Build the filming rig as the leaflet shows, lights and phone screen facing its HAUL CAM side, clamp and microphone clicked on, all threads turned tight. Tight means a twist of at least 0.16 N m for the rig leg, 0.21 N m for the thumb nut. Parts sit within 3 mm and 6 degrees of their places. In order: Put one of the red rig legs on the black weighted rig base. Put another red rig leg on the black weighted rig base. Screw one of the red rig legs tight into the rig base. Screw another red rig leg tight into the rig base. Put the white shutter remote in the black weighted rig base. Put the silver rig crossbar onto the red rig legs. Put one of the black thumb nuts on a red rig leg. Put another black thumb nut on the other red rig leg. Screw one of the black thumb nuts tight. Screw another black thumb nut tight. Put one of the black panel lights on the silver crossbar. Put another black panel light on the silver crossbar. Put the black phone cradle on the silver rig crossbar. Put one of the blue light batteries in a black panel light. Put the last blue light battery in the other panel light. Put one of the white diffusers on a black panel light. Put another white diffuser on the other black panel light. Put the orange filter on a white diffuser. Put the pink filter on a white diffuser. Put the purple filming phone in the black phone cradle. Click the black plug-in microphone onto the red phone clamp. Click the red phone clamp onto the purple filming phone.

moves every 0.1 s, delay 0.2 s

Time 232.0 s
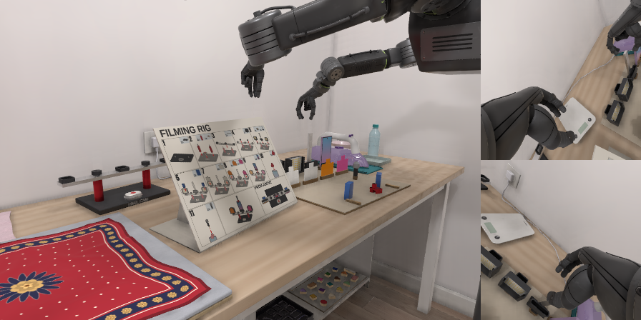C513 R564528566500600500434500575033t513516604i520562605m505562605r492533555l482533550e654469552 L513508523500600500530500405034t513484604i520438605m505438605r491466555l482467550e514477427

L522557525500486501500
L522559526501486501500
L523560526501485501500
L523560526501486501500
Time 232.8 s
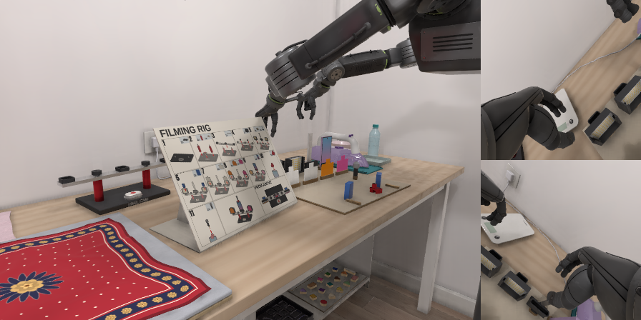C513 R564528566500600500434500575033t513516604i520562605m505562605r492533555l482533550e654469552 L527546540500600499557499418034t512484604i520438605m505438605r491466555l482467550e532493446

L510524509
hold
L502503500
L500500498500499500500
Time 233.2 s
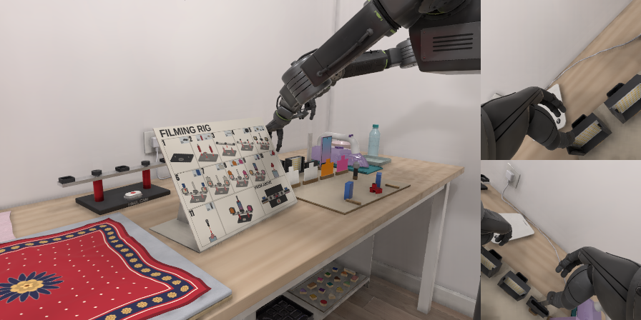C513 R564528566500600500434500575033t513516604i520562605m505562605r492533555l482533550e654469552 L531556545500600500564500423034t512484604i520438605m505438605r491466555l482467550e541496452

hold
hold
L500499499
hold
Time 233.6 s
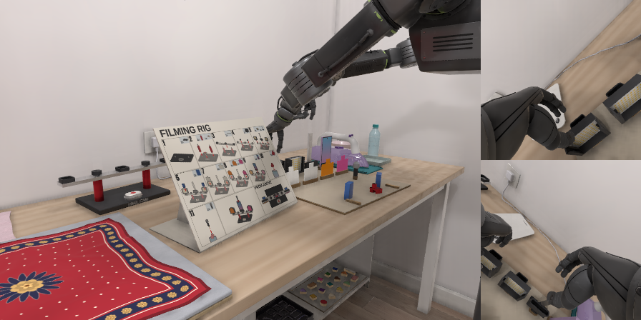C513 R564528566500600500434500575033t513516604i520562605m505562605r492533555l482533550e654469552 L531556545500600500565500424034t512484604i520438605m505438605r491466555l482467550e541496452

hold
Rm500501500 L501513498
L502527498501501500500
L502538498
L502537498t500498500i500503500m500502500
L501526498t500495500i500505500m500504500
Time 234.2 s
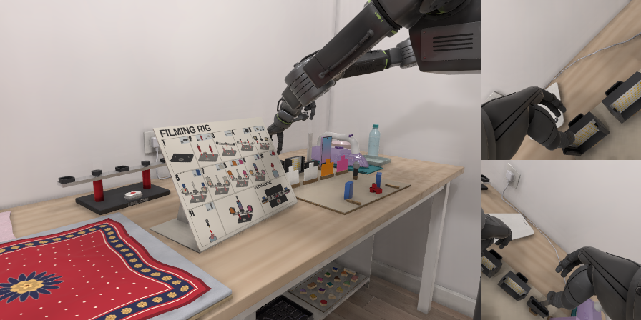C513 R564528566500600500434500575034t513516604i520562605m505563605r492533555l482533550e654469552 L531561545500600500564500423034t512484604i520438605m505438605r491466555l482467550e545498454

Li500505500m500504501e507498508
Lt500496500i500505500m500504500
L500499498500499500500t500497500i500505500m500504500
Lt500497500i500505500m500505500
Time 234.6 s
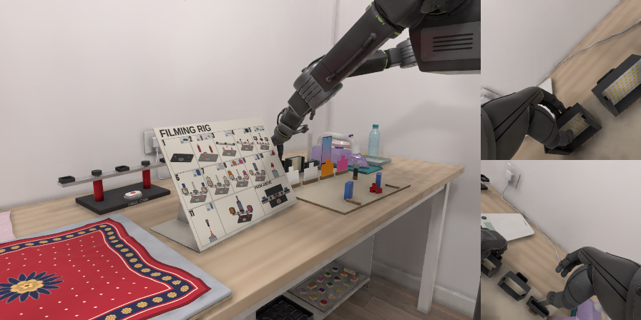C513 R564528566500600500434500575034t513516604i520562605m505563605r492533555l482533550e654469552 L531570545500600500564500423024t512479604i520443605m505442605r491466555l482467550e548498456

Lt500496500i500505500m500504500
Lt500496500i500505500m500505500
Lt500496500i500504500m500505500
Lt500501500i500501500m500505500
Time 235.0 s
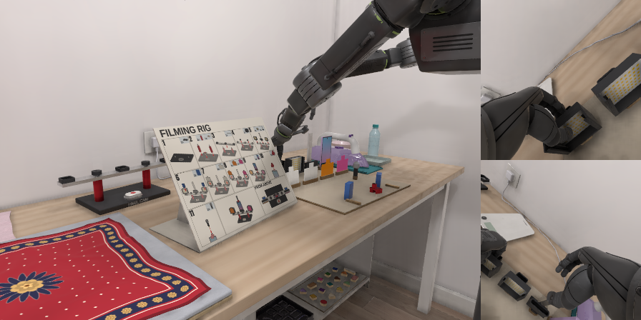C513 R564528566500600500434500575034t513516604i520562605m505563605r492533555l482533550e654469552 L531570545500600500565500424016t513476604i520449606m505447605r491466555l482467550e548498456

Lt500497499i500503499m500500499
Lt501491497i499505498m500501498r500500498l500500499
L500497498t501486496i499506498m500503498l500500498
L500485498t501488497r500500497
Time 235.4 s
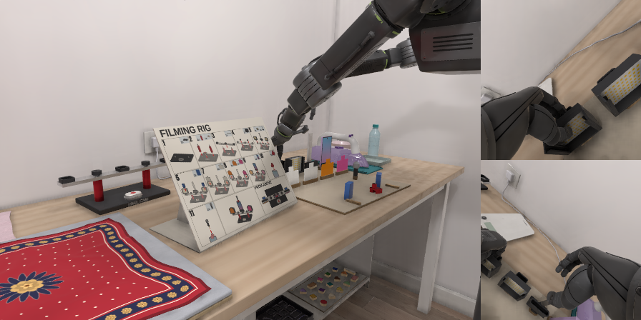C513 R564528566500600500434500575034t513516604i520562605m505563605r492533555l482533550e654469552 L531570545500600500565500424013t513476604i520450606m505449605r491466555l482467550e548498456

L500469498i499507498m500505498l501500498e481491493
L498451496r500500498l501499498e471486488
L495439493r500500498e466481486
L491432489r500500498l500500498e464478483
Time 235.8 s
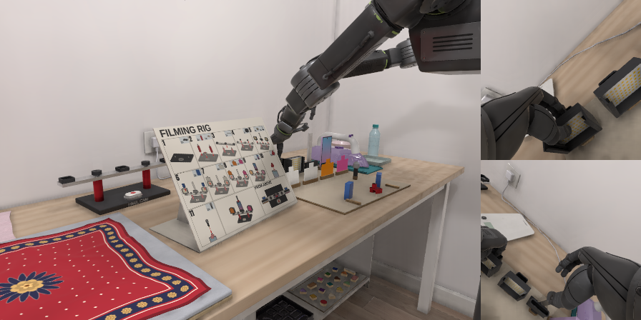C513 R564528566500600500434500575034t513516604i520562605m505563605r492533555l482533550e654469552 L531564545500600500565500424012t512474604i520450606m505449605r491466552l482467547e543496454

L487430485
L484430483t502489497r500500498l500500498
L483431482
L482431481e472471485
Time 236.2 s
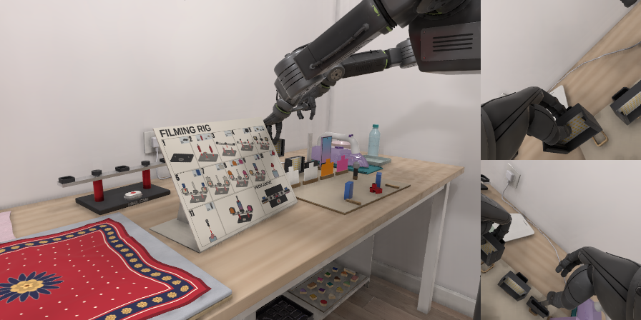C513 R564528566500600500434500575034t513516604i520562605m505563605r492533555l482533550e654469552 L528543542500600501565501424012t512474604i520451606m506449605r491466550l482467545e531489447

L482431481r500499498l500499499e471461487
L482431481e470449488
L482431482e472440488
L483431482e475433486
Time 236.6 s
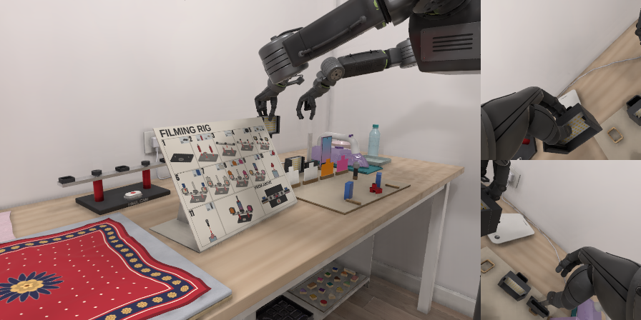C513 R564528566500600500434500575034t513516604i520562605m505563605r492533555l482533550e654469552 L522521536500600501565501424012t513474604i520450606m506449605r492466548l482466544e521478442

L482431481e480432485
Re499500500 L482431481e485432484
L482436481e491435484
L483462482e494451483
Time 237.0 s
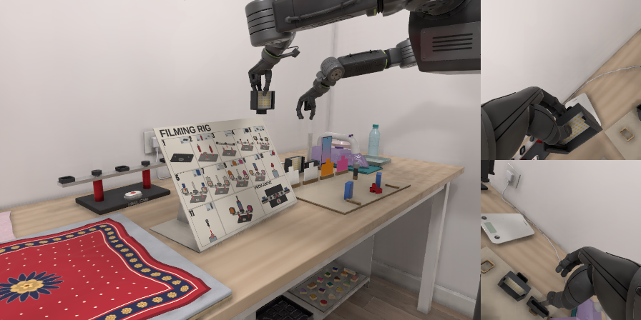C513 R564528566500600500434500575034t513516604i520562605m505563605r492533555l482533550e654469552 L516499531500600501564501424012t513474604i520450606m506449605r492465547l482465543e514457437

L485493484e495476484
L489520488e497496491
R500501499 L494530493e498509496
R496510498 L498524497
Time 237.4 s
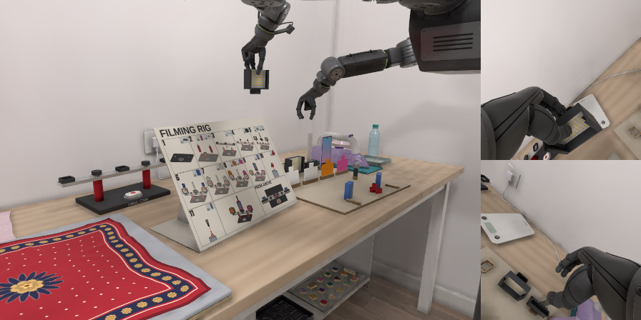C513 R564528566500600500434500575034t513516604i520562605m505563605r492533555l482533550e654468552 L511489526500600500565500424012t513474604i520450606m506449605r492465547l482465543e512445432

R492521498
R487536496500501500500
R483547495
R481552494500502500500
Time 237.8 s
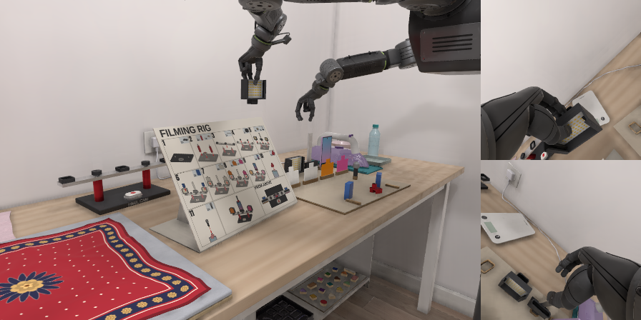C513 R562532566500600500434500575034t513516604i520562605m505563605r492533555l482533550e651472551 L509496525500600500565500424012t513474604i520450606m506449605r492465547l482465543e511448431

R480553494e469527483
R483546494e472523484
R487535495501501501500
R493521496
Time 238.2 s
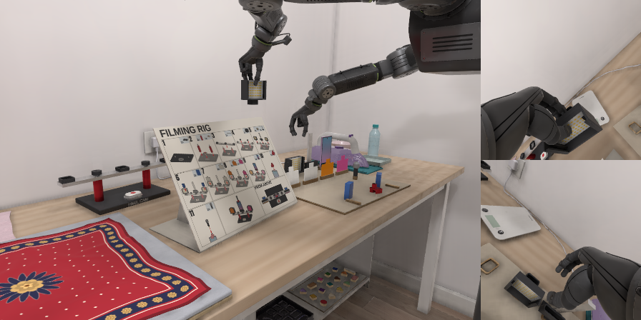C513 R556549564501600499435501576034t513516604i520562605m505563605r492533555l482533550e642480547 L509496525500600500565500424012t513474604i520450606m506449605r492465547l482465543e511447431

hold
R500503499
hold
hold
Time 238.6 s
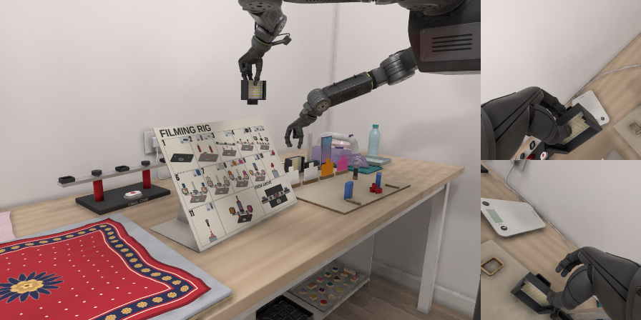C513 R553556563500600500436500577034t513516604i520562605m505563605r492533555l482533550e639483545 L509496525500600500565500424012t513474604i520450606m506449605r492465547l482465543e511447431

hold
R501499499 Lt503489497m499504499r500499499l500499499
R501501499
R501514498
R500528498
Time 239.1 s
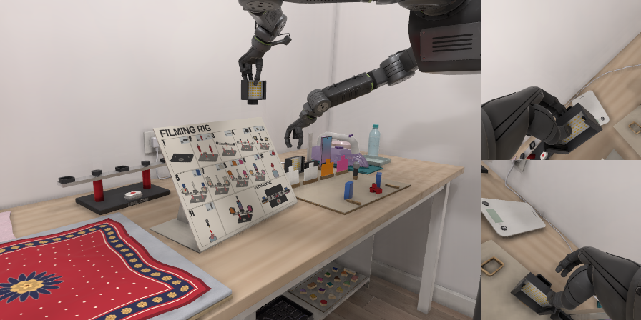C513 R553556563500600500436500577034t513516604i520562605m505563605r492533555l482533550e639484544 L509496525500600500565500424012t513474604i520450606m505449605r492465547l481465543e511447431

R500537498
R500536498t500502500i500497500m500498500
R500525498t500504500i500495500m500496500
R501513498t500504500i500495500m500496500
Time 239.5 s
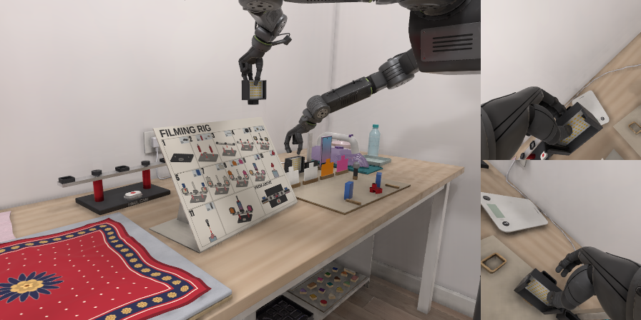C513 R552565563500600500436500576034t513516604i520562605m505563605r492533555l482533550e636489541 L509496525500600500565500424012t514474604i520450606m505450605r492465547l481464542e511447431

Rt500504500i500495500m500496500
R501500499t500503500i500495500m500496500
Rt500503500i500494500m500496500
Rt500504500i500494500m500496500
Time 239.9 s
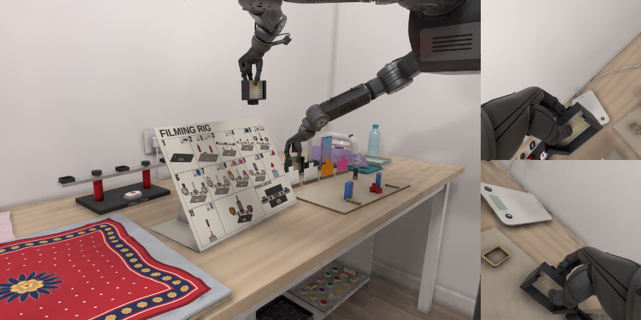C513 R552570563500600500436500576023t513521604i520556606m505558605r492533555l482533550e635491539 L509496525500600500565500424012t514474604i520450606m505450605r492465547l481464542e511447431

Rt500504500i500494500m500496500
Rt500504500m500495500
Rt500499500i500499499m500495500 Lt501489497r500499500
Rt500501500i500496499m501500500
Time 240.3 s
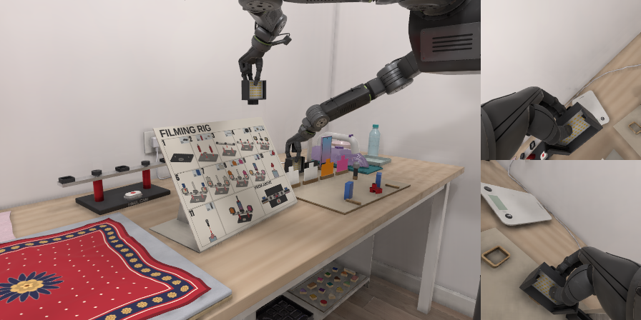C513 R552570563500600500436500577015t513524604i520550606m505553605r492533555l482533550e635491539 L509496525500600500565500424012t514474604i520450606m505450605r492465547l481464542e511447431

Rt500507498i499495498m500500499l500500499
R501497499t501512497i499493498m500498498r500500498l501500498
R501484499t501513496i499493498m499496498e501490506
R499469499i499492498r500500497l501500498
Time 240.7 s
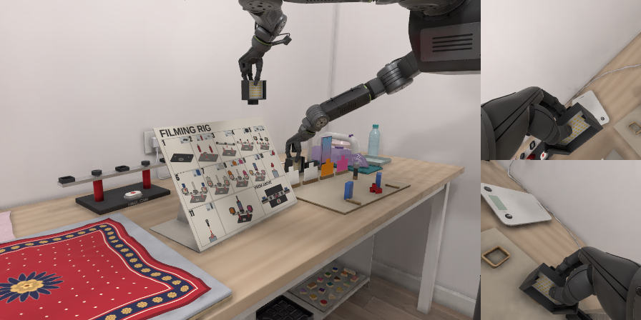C513 R552570563500600500436500577013t513524604i520549606m505551605r492533555l482533550e635491539 L509496525500600500565500424012t513474604i520450606m505450605r492464547l481464542e511447431

R491453499500498500500l501500498
R481446499500497500500m500495498r500500498
R473451499500496500500i498492497r500500498l500500498
R471464499500496500500
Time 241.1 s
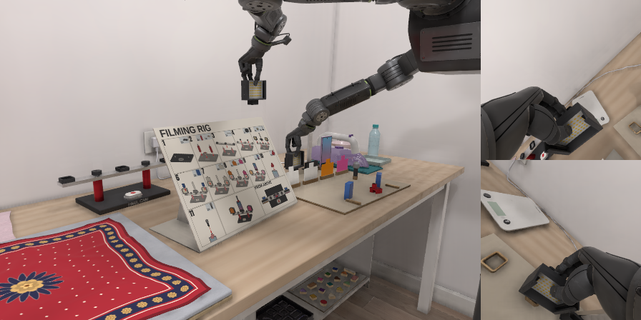C513 R551560563500600500435500576012t512526604i521549606m505551605r492533552l483533547e636485543 L509496525500600500565500424012t513474604i520450606m505450605r492464547l481464542e511447431

R479479499t502512497r500500498l500500498
hold
R497496499
Rr500501498l500501499
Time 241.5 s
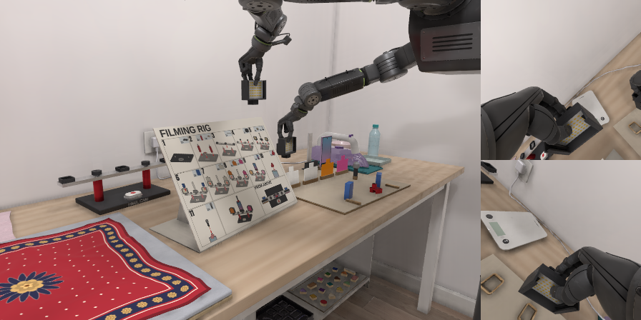C513 R542549563500600500432500573011t512525604i520548606m505550604r492533550l482533545e631481542 L509496525500600500565500424012t513474604i520450606m505450605r492464547l481464542e511447431

hold
hold
B502502500
Rt503512496r500501499l500501499 B507508501
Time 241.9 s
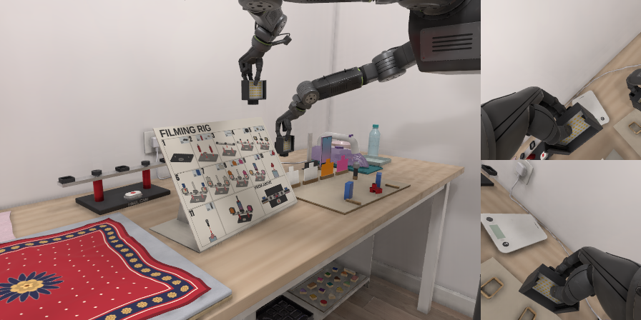C513 R542549563500600500432500573011t512525604i520548606m505550604r492534548l482534544e630481542 L509496525500600500565500424012t513474604i520450606m505450605r492464547l481464542e511447431

B515517502
Lt500489497i498508497 B523527504
B530536505
Rt503512497i498492497m500496499r499501500 B535542506
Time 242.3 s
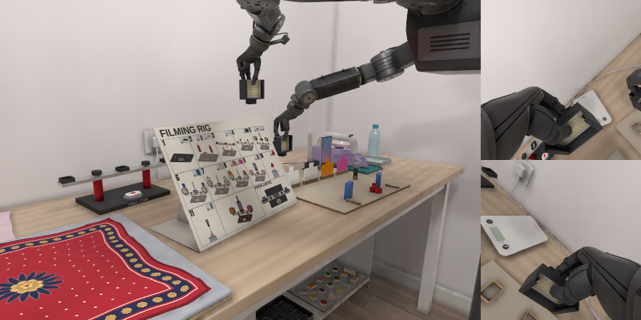C513 R536548563499600500432500573011t513525604i520549606m505550604r492535547l482535543e621481542 L505496524500600500565500424012t513474604i520450606m505450605r492464547l481464542e503448430

B539547506
B542551506
B544552507
B544552507
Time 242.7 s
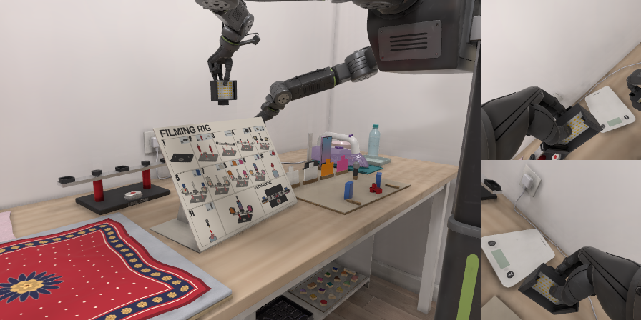C513 R509549559500600500430500572012t513525604i520549606m505550605r491535547l482535543e595481540 L478496520500600500566500425012t512474604i519451605m505449605r492464547l481464542e478447426

B542550507
B539546506
B534540505
B528533504
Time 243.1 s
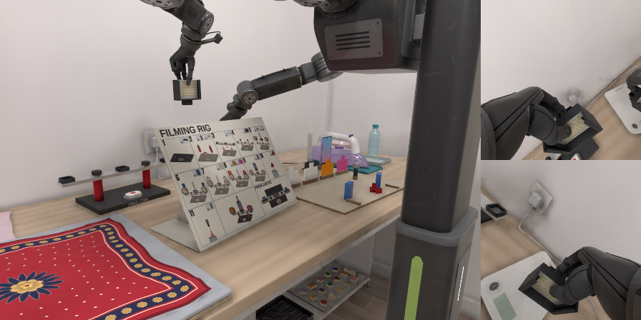C513 R479549555500600500429500570012t513525604i520549606m505550605r491536547l482535543e565481538 L448497516501600500568500426012t512474604i519451605m505449605r492464547l481464542e451447422

B521524503
B513515502
hold
hold
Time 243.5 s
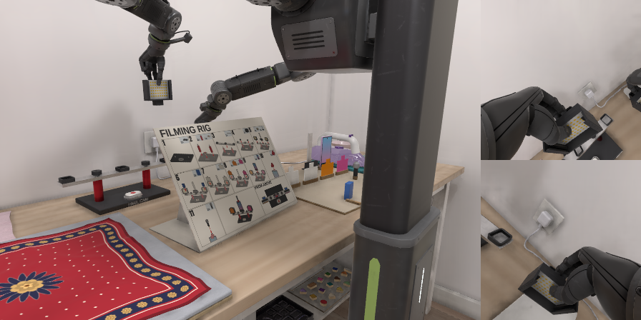C513 R460549553500600500428500570012t513525604i520549606m505550605r491536547l482535543e551481537 L430496512501600500568500427012t512474604i519451605m505449605r492464547l481464542e437447419

hold
Lt503489497i499507498
hold
hold
